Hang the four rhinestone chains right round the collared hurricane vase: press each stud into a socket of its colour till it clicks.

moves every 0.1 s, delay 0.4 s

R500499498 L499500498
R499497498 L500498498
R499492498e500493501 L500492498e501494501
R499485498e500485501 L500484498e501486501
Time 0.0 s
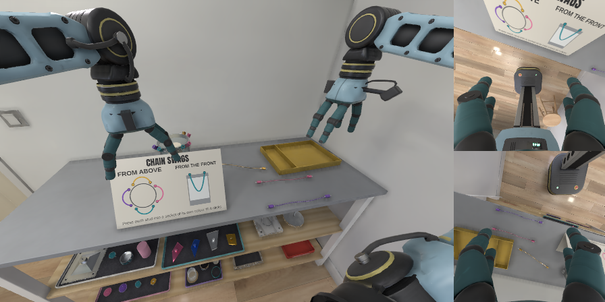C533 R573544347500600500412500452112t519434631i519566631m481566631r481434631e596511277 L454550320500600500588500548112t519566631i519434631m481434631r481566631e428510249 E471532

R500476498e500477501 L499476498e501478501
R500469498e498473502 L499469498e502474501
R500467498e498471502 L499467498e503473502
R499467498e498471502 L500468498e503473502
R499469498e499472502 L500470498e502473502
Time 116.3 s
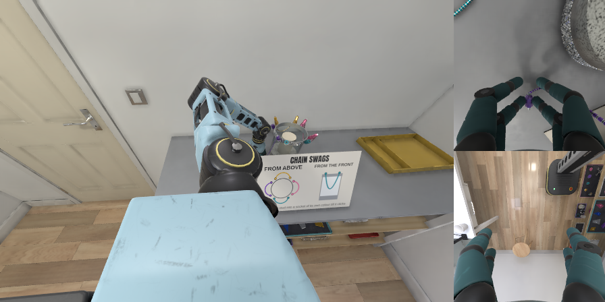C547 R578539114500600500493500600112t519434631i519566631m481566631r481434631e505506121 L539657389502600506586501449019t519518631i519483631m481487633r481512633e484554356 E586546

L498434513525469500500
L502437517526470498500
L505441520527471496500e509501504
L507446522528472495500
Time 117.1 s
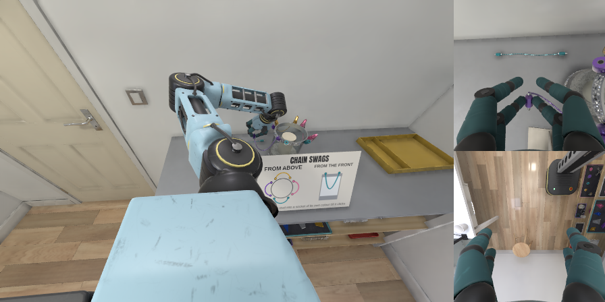C547 R578539114500600500493500600112t519434631i519566631m481566631r481434631e505506122 L534614396482587546598513514019t519518631i519483631m481487633r481512633e472549352 E586546

L529500524531482493500
L531505515528486493500
L529508506521490494500
L525509499514494495500
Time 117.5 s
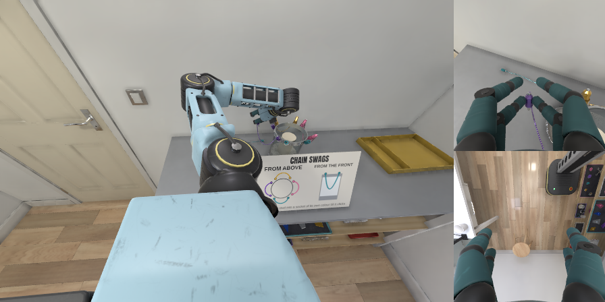C547 R578539114500600500493500600112t519434631i519566631m481566631r481434631e505506122 L538602405470570565590498543019t519518631i519483631m481487633r481512633e481550355 E586546

L518508496508497497500
L512506495
L506504496
hold
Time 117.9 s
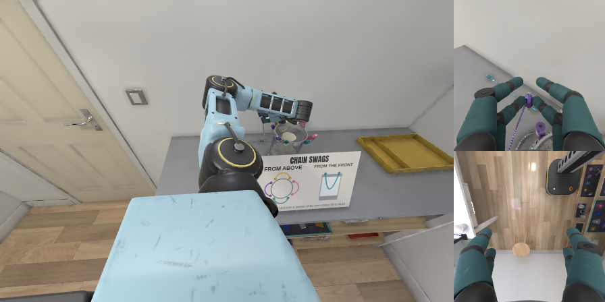C547 R577539114500600500493500600112t519434631i519566631m481566631r481434631e504506121 L547603412462551577580477555019t519518631i519483631m481487633r481512633e496553358 E586546

hold
hold
hold
hold
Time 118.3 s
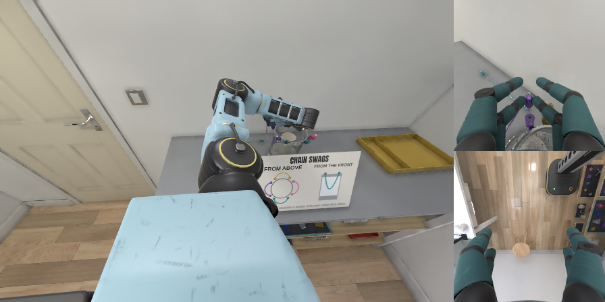C547 R577539114500600500493500600112t519434631i519566631m481566631r481434631e504506122 L552605411461546579578471555019t519518631i519483631m481487633r481512633e502555358 E586546

hold
hold
hold
hold
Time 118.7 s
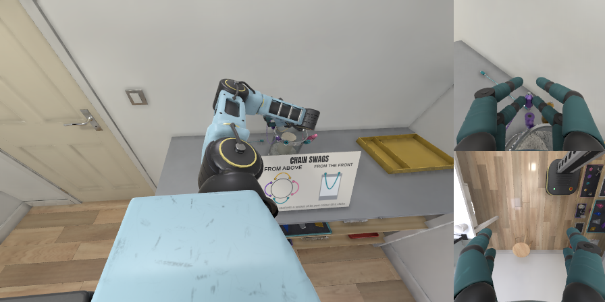C547 R577539114500600500493500600112t519434631i519566631m481566631r481434631e504506121 L552605411461546580578471555019t519518631i519483631m481487633r481512633e502555358 E586546

hold
hold
hold
hold
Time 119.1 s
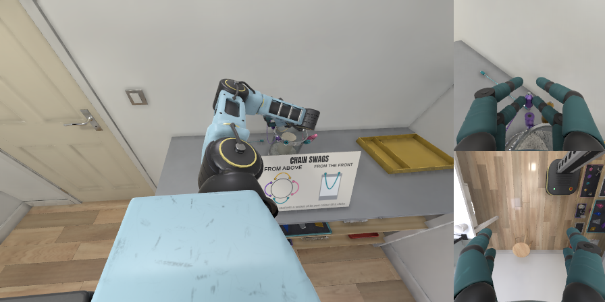C547 R577539114500600500493500600112t519434631i519566631m481566631r481434631e504506121 L553605411461546580578471555019t519518631i519483631m481487633r481512633e502555358 E586546

hold
L501501498
L504504497
L506507496
L506509496
L505509496
L504508497
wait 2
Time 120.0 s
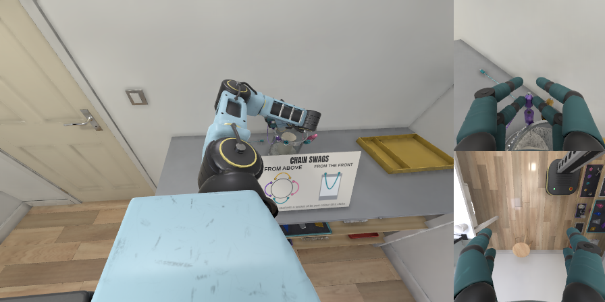C547 R577539114500600500493500600112t519434631i519566631m481566631r481434631e505506121 L554607410461546580578471555019t519518631i519483631m481487633r481512633e504556358 E586546

L500501499
hold
hold
Lm500503498r500498498
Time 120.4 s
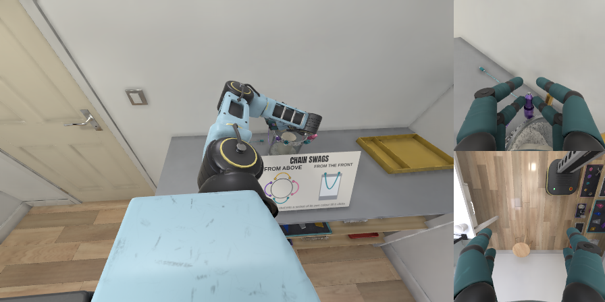C547 R577539114500600500493500600112t519434631i519566631m481566631r481434631e504506122 L555609410461546580578471555019t519518631i519483631m481487633r481512633e506557358 E586546

Lm500501499r500499499
Lt500501500i500499500m500499500r500501500
Lt500504500i500496500m500497500r500502500
L499499500t500503500i500497500m500497500r500503500
Lt500499500i500499500r500503500
Lt500498500m500495499r500506499
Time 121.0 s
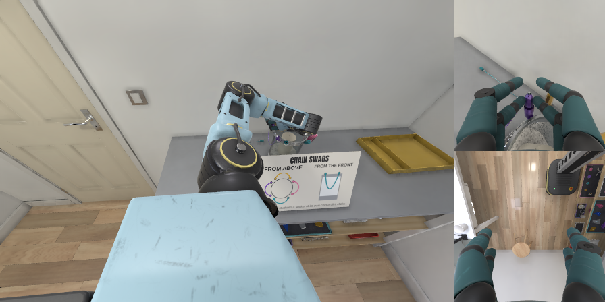C547 R578539114500600500493500600112t519434631i519566631m481566631r481434631e505506122 L556609409461546580578471555019t519518631i519483631m481486633r481514633e506557358 E586546

Lt500499500m500495499r500506499
Lm500497499r500504499
Lm500499499r500501499
hold
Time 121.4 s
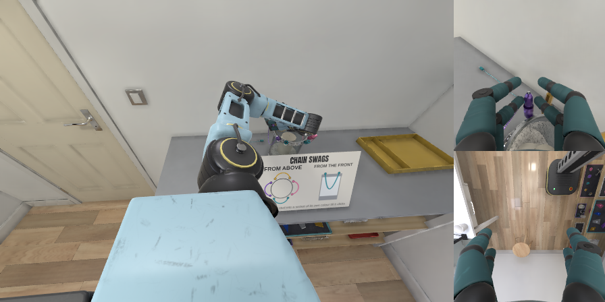C547 R577539114500600500493500600112t519434631i519566631m481566631r481434631e504506121 L556609409461546580578471555024t519520631i519480631m481483633r481516633e506557357 E586546

Lm500501499r500499499
L498498500
L496495501
L493492503
L491490505
L490489506
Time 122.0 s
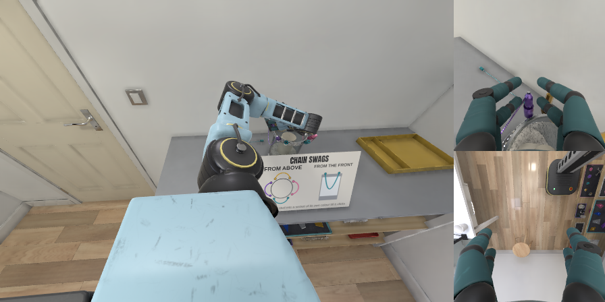C547 R577539114500600500493500600112t519434631i519566631m481566631r481434631e504506121 L556609409461546580578471555023t519519631i519480631m481480631r481520631e506557358 E586546

L492492504
hold
hold
L499499500
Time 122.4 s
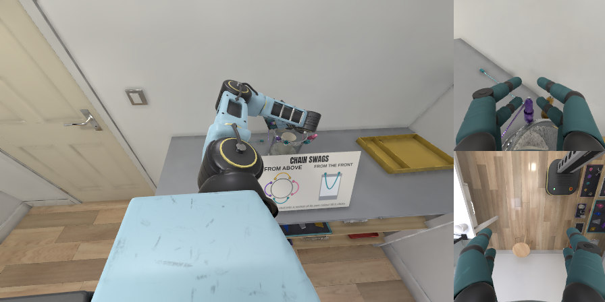C547 R577539114500600500493500600112t519434631i519566631m481566631r481434631e504506122 L554607411461546580578471555023t519519631i519480631m481481631r481520631e504556358 E586546

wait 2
Lm500511499r500489499
hold
Lm500511499r500489499
Lm500508499r500492499
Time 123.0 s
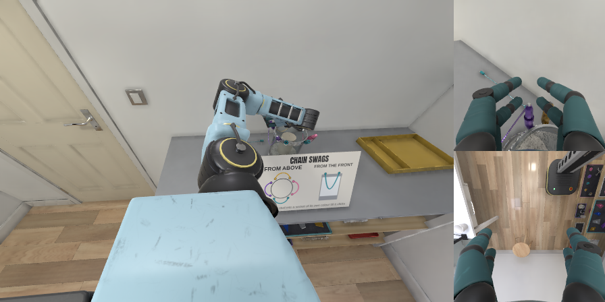C547 R577539114500600500493500600112t519434631i519566631m481566631r481434631e504506121 L553606412461546580578471555023t519519631i519480631m481481631r481520631e502555358 E586546

hold
hold
Lr500497499
hold
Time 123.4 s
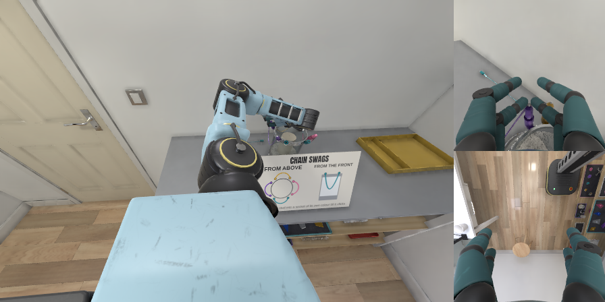C547 R577539114500600500493500600112t519434631i519566631m481566631r481434631e505506121 L553606412461546580578471555023t519519631i519480631m481492630r481509630e502555358 E586546

hold
hold
L500502499
L502504498
L503505497
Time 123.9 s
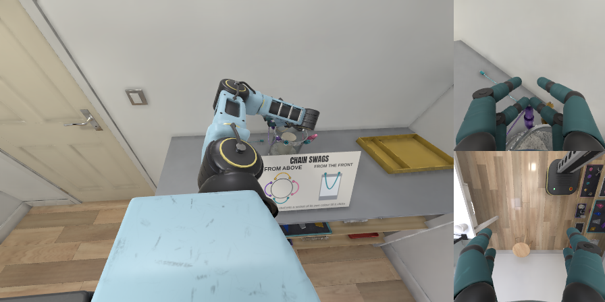C547 R577539114500600500493500600112t519434631i519566631m481566631r481434631e504506122 L553606412461546580578471555023t519519631i519480631m481493630r481507630e503555358 E586546

L503506497
L504507497m500504497r500495497
L505508497m500506496r500492496
Lm500508495r500488494
Lm500509495r500485492
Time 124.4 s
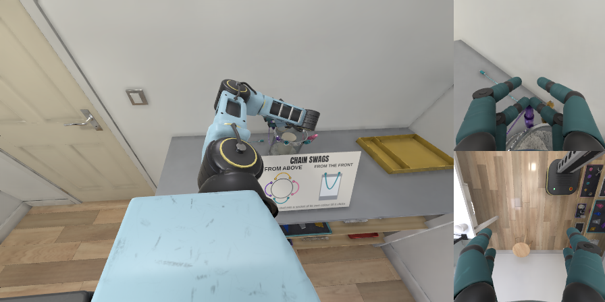C547 R578539114500600500493500600112t519434631i519566631m481566631r481434631e505506122 L553606411461546580578471555023t519519631i519480631m481493630r481507630e504556358 E586546

Lm500511495r500484492
Lm500512495
hold
hold
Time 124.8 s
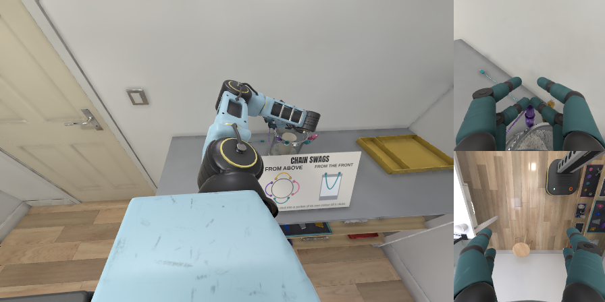C547 R578539114500600500493500600112t519434631i519566631m481566631r481434631e506506122 L554607411460545580578470556023t519519631i519480631m481494629r481509630e506556358 E586546

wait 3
L503503499t500498500i500502500m500486502r500510501
L501500501m500484502r500512501
L498493504497503501500m500483502r500512501
L491484507496504501500m500493500r500506500
L486478508492509502500m500501500r500500499
L484477509488513502500r500497500
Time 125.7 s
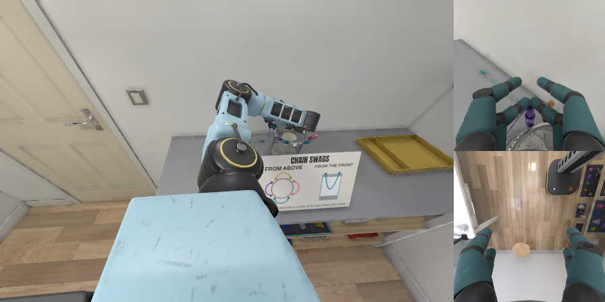C547 R578539114500600500493500600112t519434631i519566631m481566631r481434631e506506122 L554607411460546580578470556022t519519631i519481631m481493630r481510630e506556358 E586546

L486477511484518503500e462492498
L489479512483522504500
L491481512483525504500m500501500
L491482512484527504500
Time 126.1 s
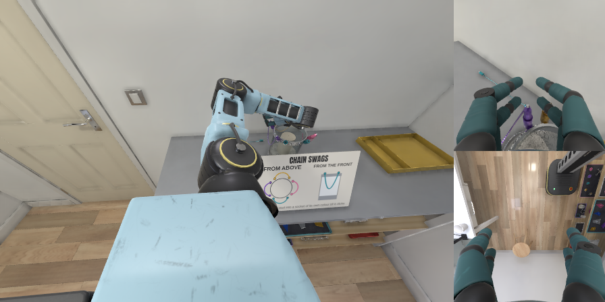C547 R577539114500600500493500600112t519434631i519566631m481566631r481434631e504506121 L551604412463549579581474553019t519517631i519482631m481479631r481520631e499554358 E586546

L491484512486528503500
L493486513487529502500
L496491515489530501500
L499497517491530501500
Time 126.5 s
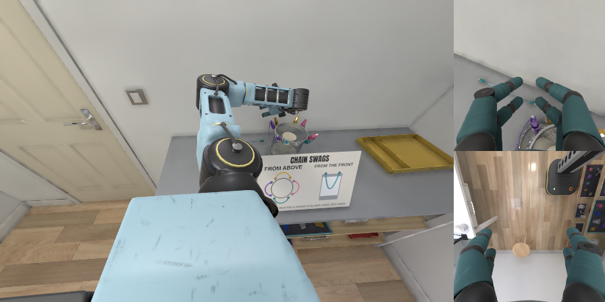C547 R578539114500600500493500600112t519434631i519566631m481566631r481434631e505506122 L549598416476560576590485540019t519517631i519482631m481482631r481518631e488551357 E586546

L502502518493531500500e486503495
L504505519494531499500
L505506518496532498500
L504507517498532497500
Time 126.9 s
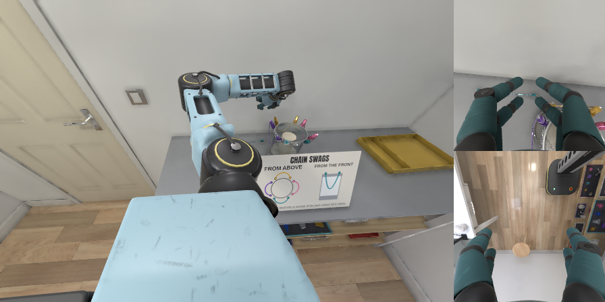C547 R578539114500600500493500600112t519434631i519566631m481566631r481434631e505506122 L547593420499573568599493509019t519517631i519482631m481482631r481517631e477549354 E586546

L503507514501532496500
L502508510502531495500
L500508506504531494500
L499509503506530494500e491517495
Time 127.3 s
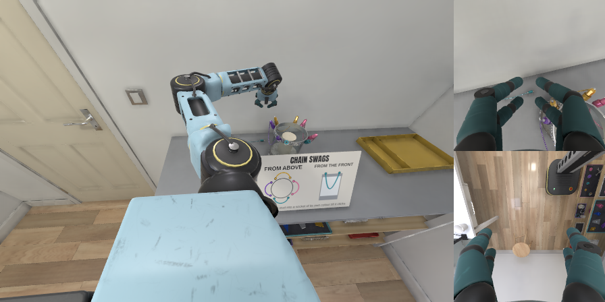C547 R578539114500600500493500600112t519434631i519566631m481566631r481434631e505506122 L549595426521578559597493475019t519517631i519482631m481482631r481517631e473550352 E586546

L499509501508530493500
L498510499509530492500
L498510498510529491500
L498510498512528490500
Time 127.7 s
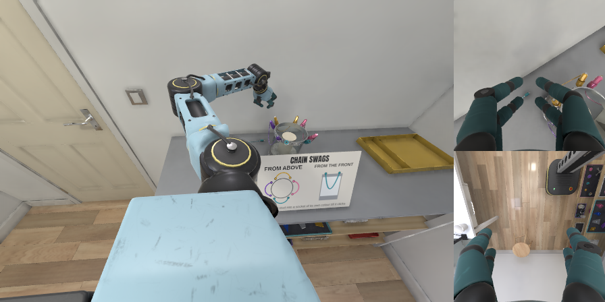C547 R578539114500600500493500600112t519434631i519566631m481566631r481434631e505506122 L551597430543576548581490443019t519517631i519482631m481482631r481517631e471552351 E586546

L498510497513526490500
L498509497513523490500
L498507497511518492500
L499505498508512494500
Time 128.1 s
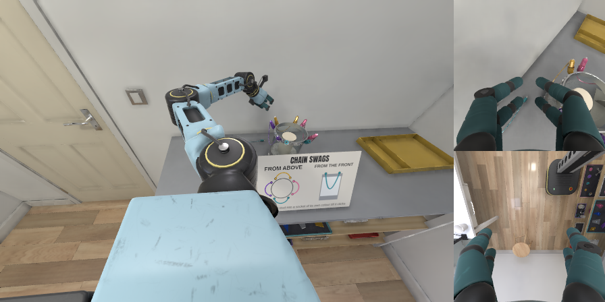C547 R578539114500600500493500600112t519434631i519566631m481566631r481434631e505506122 L551600430563568536557490419019t519517631i519482631m481482631r481517631e469559350 E586546

L499502498505507496500
hold
hold
hold
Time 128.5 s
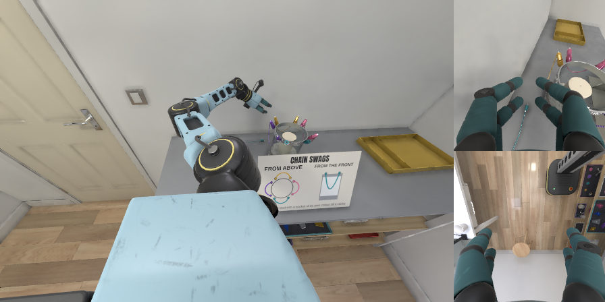C547 R578539114500600500493500600112t519434631i519566631m481566631r481434631e505506121 L551603429578556526533497406019t519517631i519482631m481482631r481517631e469568348 E586546

hold
L500500499
R499503499e500503500 L500503500e501505500
R499509499e500509500 L500509499e501511500
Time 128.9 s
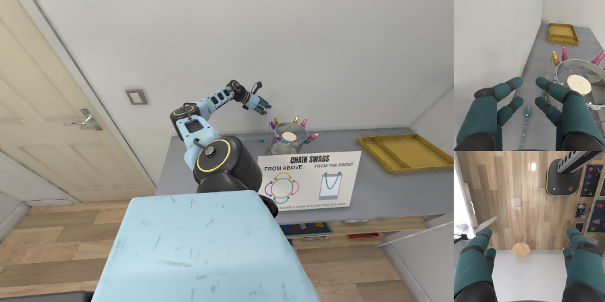C547 R578539114500600500493500600112t519434631i519566631m481566631r481434631e505506122 L551604429582552524528500404019t519517631i519482631m481482631r481517631e470571348 E586546

R499517499e500517500 L499516499e501519500
R500525499e500524499 L499524499e501524500
R500532499e499528498 L499530500e501528500
R500532499e499529499 L500531500e501528500
R499531499e499529499 L500530499e501529500
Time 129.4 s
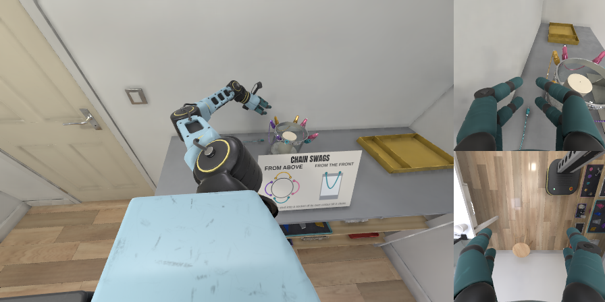C547 R577539114500600500493500600112t519434631i519566631m481566631r481434631e505505122 L551604429582552524527500404019t519517631i519482631m481482631r481517631e470570348 E586546

R499529499e499528499 L500529499e500528500
R499527499e500527500 L499527499e500527500
R499527499e500527500 L499526499e500527500
R499527499e500527500 L499526499e500527500
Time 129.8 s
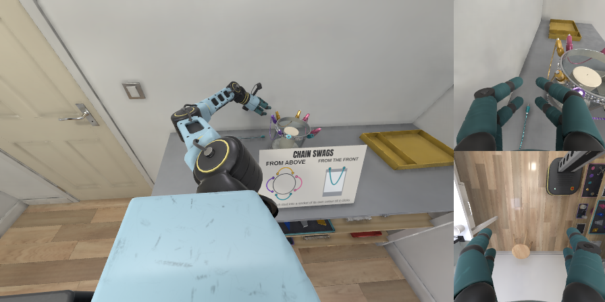C547 R578540114500600500493500600112t519434631i519566631m481566631r481434631e505505121 L551605429582552524527500404019t519517631i519482631m481482631r481517631e471570348 E586546

R500526499e501527501 L499525499e500526500
R500527499e501527500 L499526499e500527500
R500526499e500527501 L500525500e500526500
R499527499e500528500 L500526500e501527500
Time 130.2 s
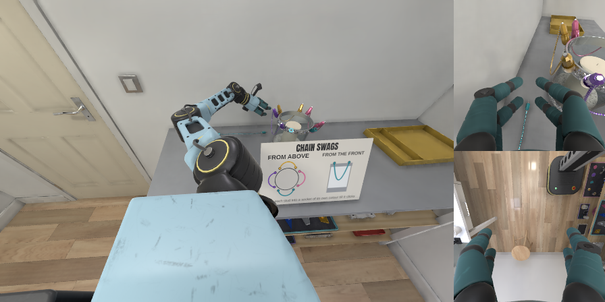C547 R577540114500600500493500600112t519434631i519566631m481566631r481434631e505505121 L551606429582552524528500404019t519517631i519482631m481482631r481517631e471571348 E586546

R499528499e500528500 L500527500e501528500
R499527499e500527500 L499526499e500528500
R499523499e501525502 L499522499e499526500
R499516499e502520503 L499515499e499520500
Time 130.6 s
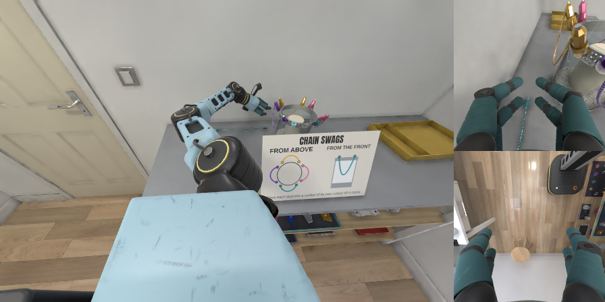C547 R578540114500600500493500600112t519434631i519566631m481566631r481434631e505505121 L551606429582552524528500404019t519517631i519482631m481482631r481517631e470571348 E586546

hold
hold
hold
R500501499 L500500499
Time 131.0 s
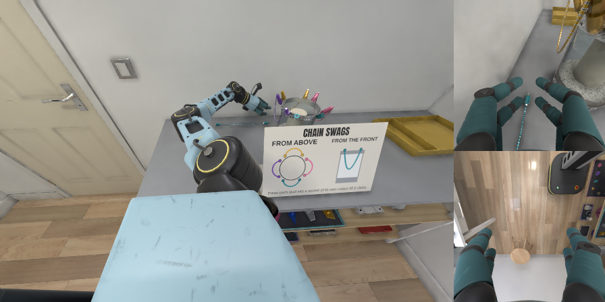C547 R577540114500600500493500600112t519434631i519566631m481566631r481434631e505505121 L551605429582552524528500404019t519517631i519482631m481482631r481517631e471571348 E586546

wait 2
L502504500
L504510502
L509519504500501501500
L512526505
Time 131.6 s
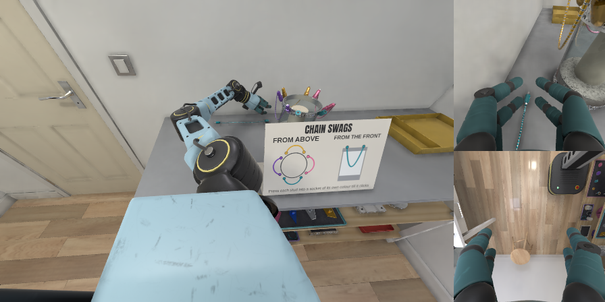C547 R578538114500600500493500600112t519434631i519566631m481566631r481434631e505505122 L551604429582552524528500404019t519517631i519482631m481482631r481517631e470571348 E586546

L514530506500501501500
L513531506
L511527505
L509522504
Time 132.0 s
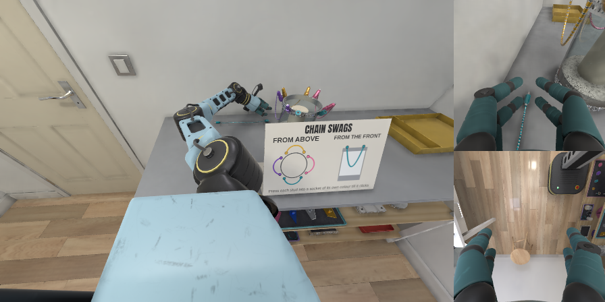C547 R578538114500600500493500600112t519434631i519566631m481566631r481434631e505506122 L553608430582553523527500404019t519517631i519482631m481482631r481517631e472572349 E586546

L505516503
L503511501
L501506500
hold
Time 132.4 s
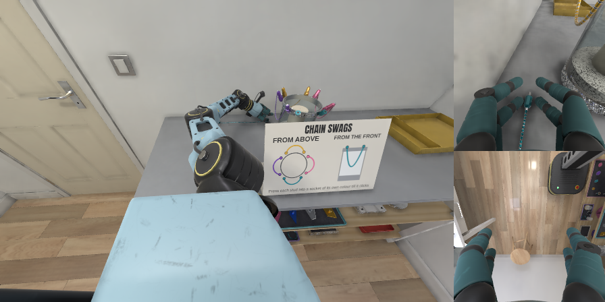C547 R578538114500600500493500600112t519434631i519566631m481566631r481434631e505505122 L557617431582553522526500403019t519517631i519482631m481482631r481517631e479574351 E586546

hold
hold
Lm500508500r500492500
hold
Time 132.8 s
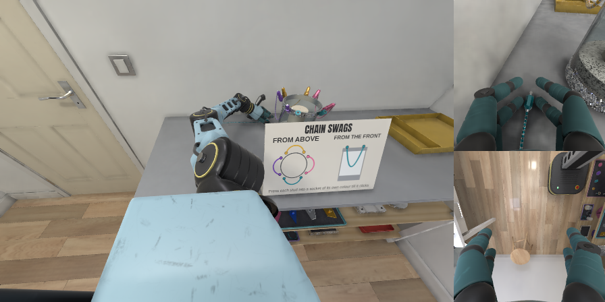C547 R578538114500600500493500600112t519434631i519566631m481566631r481434631e505506122 L558621432582553522526500404019t519517631i519482631m481482631r481517631e483575351 E586546

hold
Lm500507499r500493499
Lm500511497r500489497
L500500500m500514496r500486495
Lm500515494r500484493
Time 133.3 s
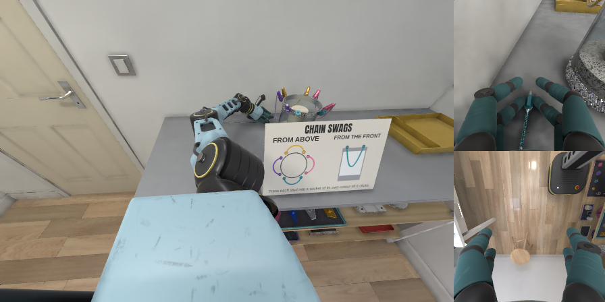C547 R578538114500600500493500600112t519434631i519566631m481566631r481434631e505506122 L558621432582553522526500404019t519517631i519482631m481486632r481514632e483575352 E586546

Lm500517493r500483493
hold
hold
L500496499
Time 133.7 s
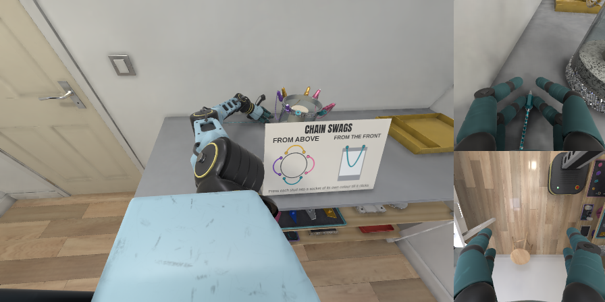C547 R578539114500600500493500600112t519434631i519566631m481566631r481434631e505506122 L558621432582553522526500404019t519517631i519482631m481487633r481513633e483575352 E586546

L499492499
L497483499
L494473498
L487461496499500500500
L479450494499499500500e473487494
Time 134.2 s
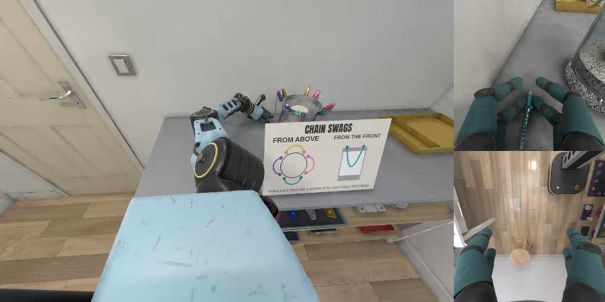C547 R578539114500600500493500600112t519434631i519566631m481566631r481434631e505505122 L558621432582553522526500404019t519517631i519482631m481488633r481513633e483575352 E586546

L470442493498498501500
L463436492498498501500
L459432491498497501500
L458431490498497501500
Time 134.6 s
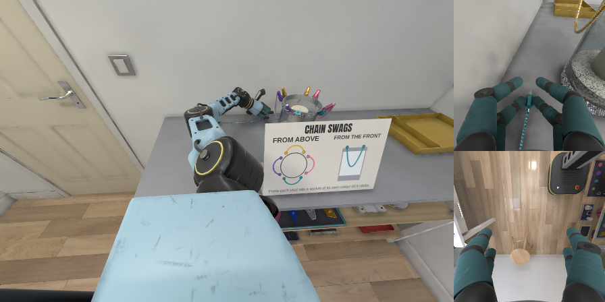C547 R578538114500600500493500600112t519434631i519566631m481566631r481434631e505505122 L556612431581554522527500404019t519517631i519482631m481488633r481513633e479572351 E586546

L457431490498497501500
L457431490498497501500e480483490
L458432490498497501500e484481492
L459433489497497502500e487479492
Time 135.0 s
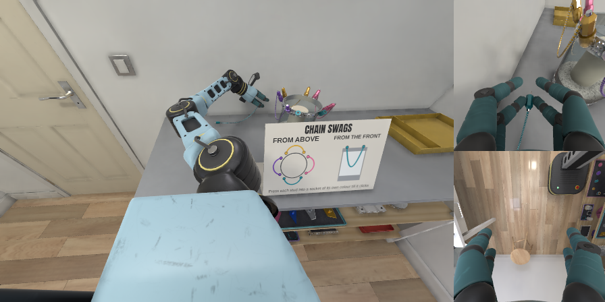C547 R578539114500600500493500600112t519434631i519566631m481566631r481434631e505506122 L545592429580555524530498404019t519517631i519482631m481488633r481513633e468567348 E586546

L463435486495495504500
L468437483492492506500
L476442477488487510500
L484448472484483514500
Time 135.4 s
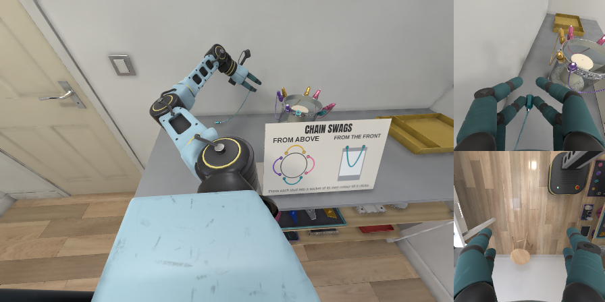C547 R578539114500600500493500600112t519434631i519566631m481566631r481434631e505506122 L531571426578557525533497406019t519517631i519482631m481488633r481513633e461561345 E586546

L490460467482481518500
L494473462480480520500
L497488458479481523500
L498500455479481524500
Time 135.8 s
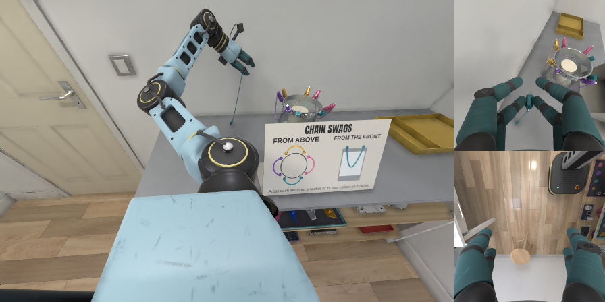C547 R578539114500600500493500600112t519434631i519566631m481566631r481434631e505506122 L521552421570566527543491410019t519517631i519482631m481488633r481513633e458551342 E586546

L501510454479483526500
L502516454480484525500
L503523459483486522500
L503530466487488518500
